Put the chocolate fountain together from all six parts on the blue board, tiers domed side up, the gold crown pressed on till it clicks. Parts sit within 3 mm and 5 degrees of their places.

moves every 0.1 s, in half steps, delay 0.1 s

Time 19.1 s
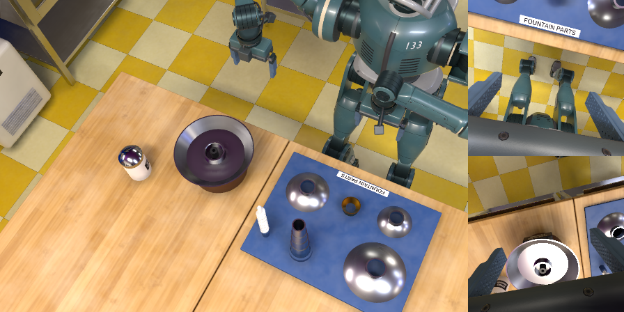C561 R477802484500600501587500451110e473764557 L563825438500600500412500548110e629789408

hold
B499502502
B496507507
B492514513
B489521519
B486527524
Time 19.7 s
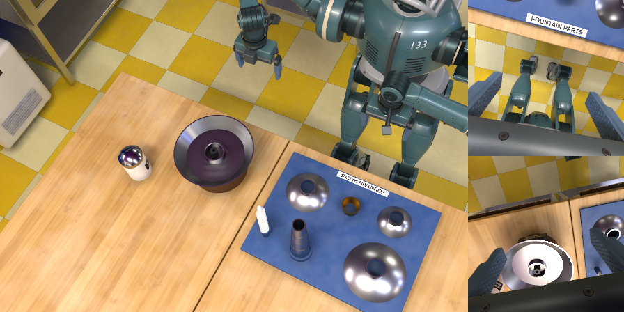C561 R484802480501600500589500454110e478764552 L572825437500600500410500544110e639789410

B483531527
B482533530
B482533531
B482532529
B484530527
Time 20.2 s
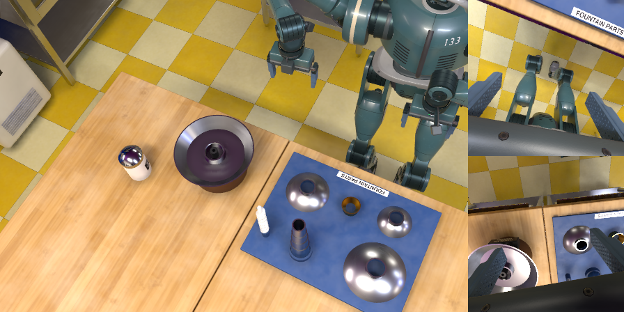C561 R509802469500600501593500464110e495764540 L601825436500600500406500535110e671789416

B486525523
B489520518
B493513512
B497506506
hold
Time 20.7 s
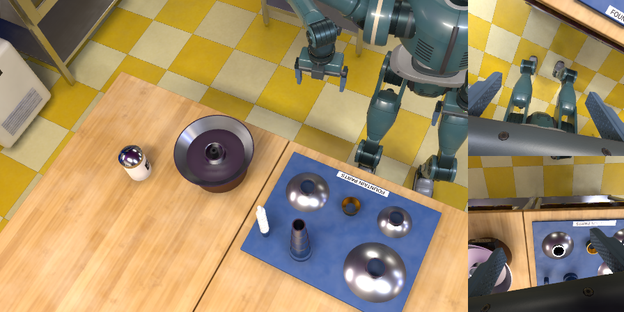C561 R524802464500600501595500469110e505764535 L617825437499600500404499529110e688789421

hold
hold
hold
hold
hold
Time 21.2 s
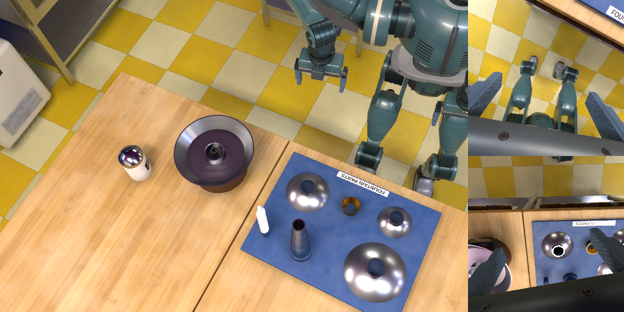C561 R523802464500600501595500469110e504764535 L617825436500600500404500529110e687789421

R500502498496502497500
R501504494493506493500e496506510
R502504490490510486500
R501504484485514481500e495512519
R501504480482518476500e495512526
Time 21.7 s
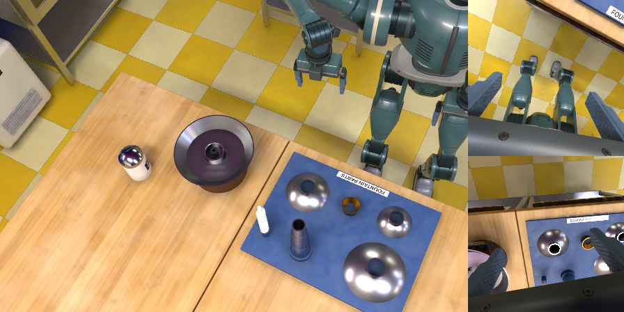C561 R523803462509599493592489463110e503766537 L617825436500600500404500529110e687789421

R502502476478520474500e493518527
R501498470475524467500e491526531
R500496465472528463500e490530533
R497490459469532458500e488536534
R494484454468536452500e486542532
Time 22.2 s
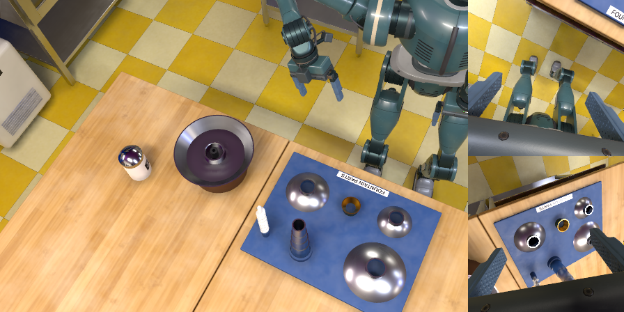C561 R523802453534587464572452450110e501773546 L617825436500600500404500529110e687789421

R487476449467538447500e487546530
R479470444466540441500e485552528
R472464442464544437500e486558524
R462462440467544433500e485564518
R450462440468546429500e486566512
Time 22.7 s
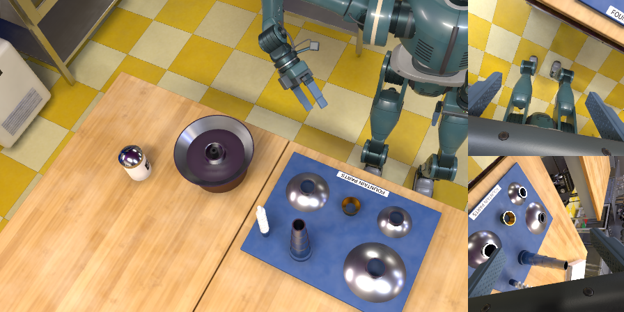C561 R517794439550545426513412455110e497787552 L617825437500600500404500529110e687789421

R439468441470546426500e487566506
R431476439473546422500e487566494
R426488438477546421500e487564483
R425502440484544420500
R427518440488542421500e490558466
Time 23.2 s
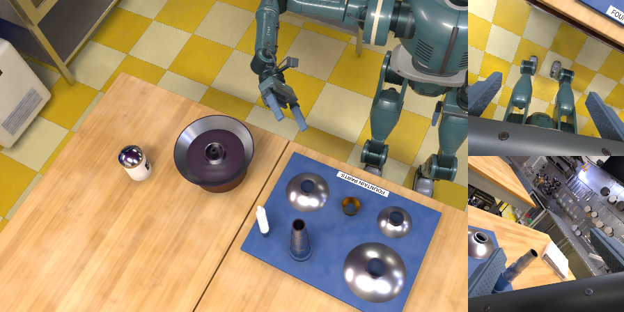C561 R499789423526496404437424486110e494805549 L617825436500600500404500529110e687789421

R434538438493540422500e489554457
R446556438499538425500e492548452
R460568438504536430500e494536442
R476580441509536435500e496526440
R489586445514534442500e499520437
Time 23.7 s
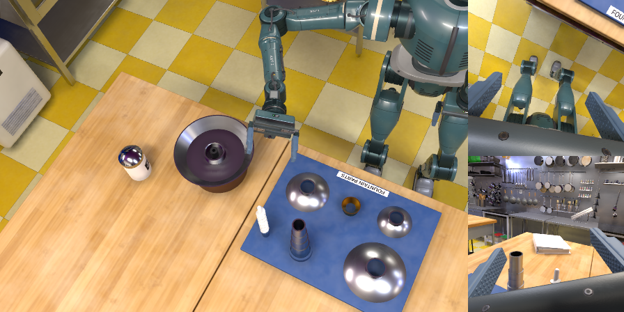C561 R486805406486491401403480516110e492816535 L617825436500600500404500529110e687789421

R504594452520532447500e502516433
R513592460522532455500e503506436
R524588470523530463500e506498432
R526582480524530470500e507492436
R526574490527528476500e509486439
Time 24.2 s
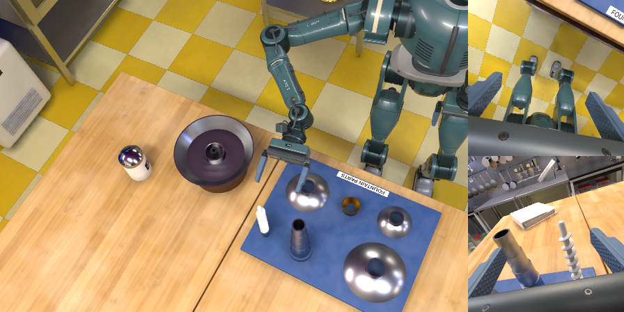C561 R490829396460520411411513543110e493818518 L617825436500600500404500529110e687789421

R525564498525528482500e507478446
R521554506524526488500e509474451
R518544513521526494500e510476457
R513534517519524497500e511480461
R509526518518520501500e510480467
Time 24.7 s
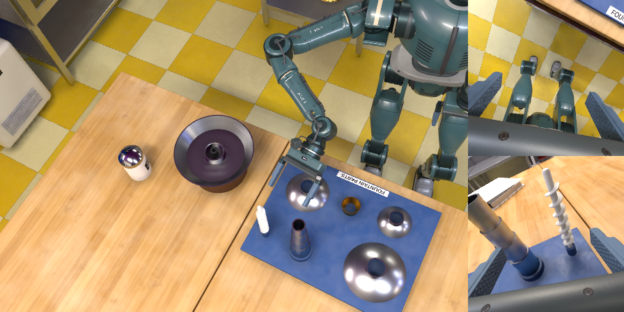C561 R496842398444541429425510565110e495812505 L617825437500600500404500529110e687789421

R505518519516518503500e509480473
R503514519511516504500e508480475
R502508514510512504500e507486481
R500504512508510501500e504490487
R501502508504506501500e502492490
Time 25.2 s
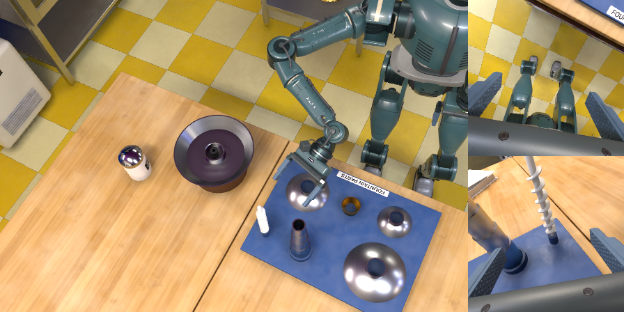C561 R497845402434547442434501575110e497807500 L617825436500600500404500529110e687789421

R501502504502504500500e505494497
hold
R498500500500500500500
hold
hold
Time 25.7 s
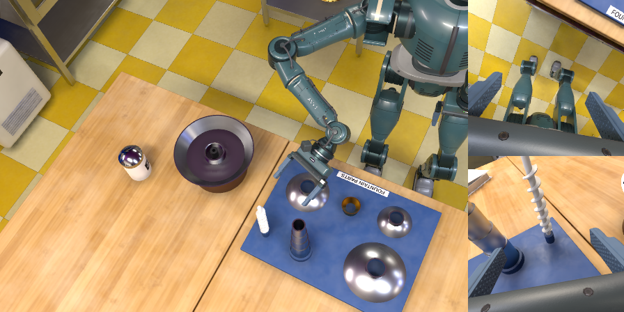C561 R497845403433547443435500576110e498807499 L617825436500600500404500529110e687789421

hold
R494510491500500500490
R483522481500500500470
R471538470
R462548461500500500460
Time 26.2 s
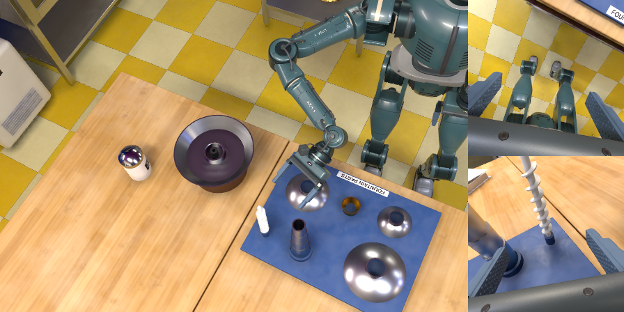C561 R493850399433547443435500576091e498809497 L617825436500600500404500529110e687789421

R457552458500500500467
R457552456500500500467
R453548455
R453542457500498500478
R458534462
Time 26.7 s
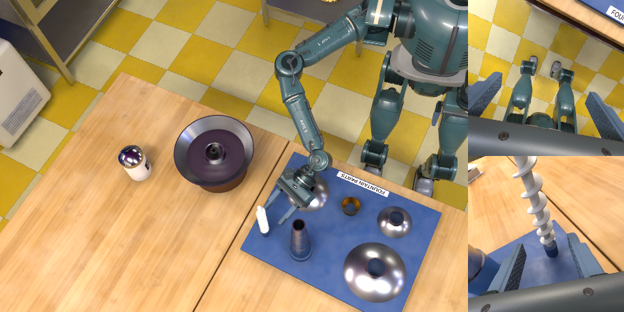C561 R481863388433547443435500576046e503815490 L617825436500600500404500529110e687789421

R467524470500500500491
R474518475
R477514480
R488510490
hold
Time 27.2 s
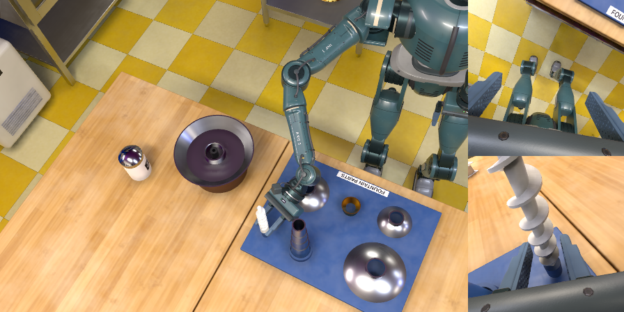C561 R474868382433547443435500576037e507818484 L617825436500600500404500529110e687789421

R500500500
R500498500500500500486
R500500500
hold
hold
hold
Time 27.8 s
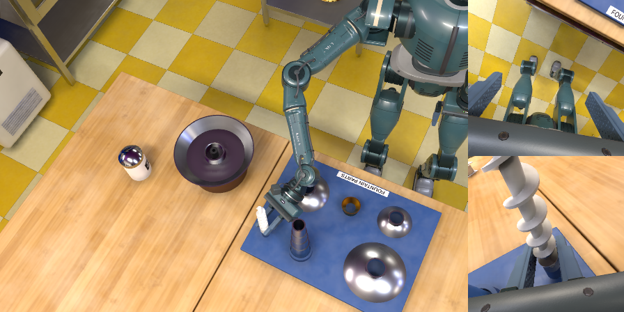C561 R474868382433547443435500576026e507818484 L617825436500600500404500529110e687789421

hold
R500482500500500500497
R500462500
R500442500
R500432502e490464508
R492416511e482456519
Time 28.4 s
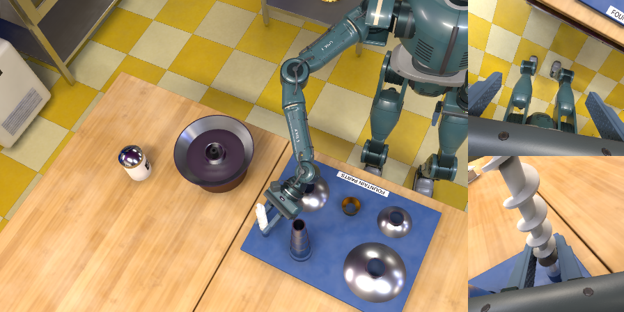C561 R474859382433547443435500576026e505813486 L617825436500600500404500529110e687788421

R484406524e476454534
R469416547
R459424562
R452442575
R453450571
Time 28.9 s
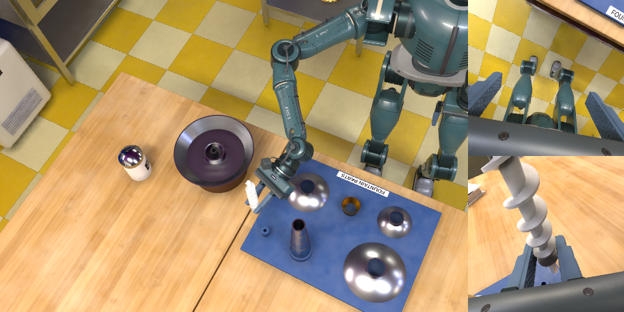C561 R467837393433547443435500576026e497804501 L617825437500600500404500529110e687789421

R462466556
R475478538
R489488518
hold
hold
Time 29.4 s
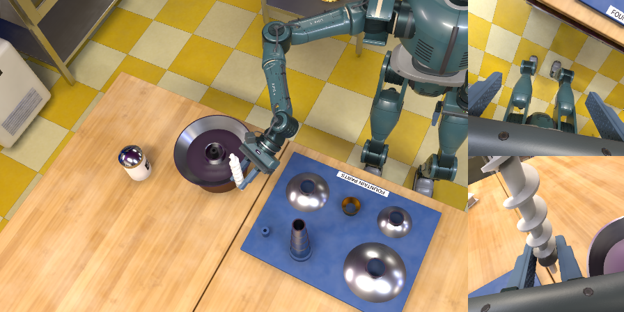C561 R460830404433547443435500576026e494802511 L617825436500600500404500529110e687789421

R498500500
hold
R495500507
R488500520
R475500540
R461500560500498500500
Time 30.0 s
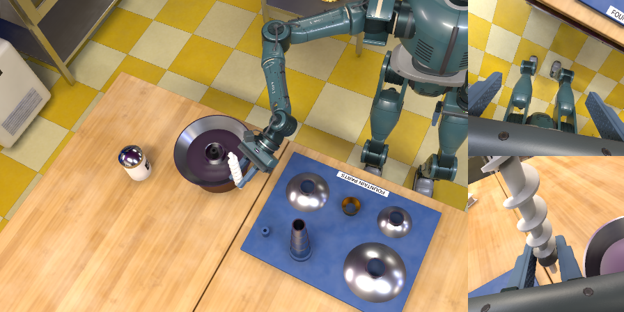C561 R458831407433547443435500576026e493803515 L617825436500600500404500529110e687789421

R450500575
R447498582
R444498586
R442500587
R447502580
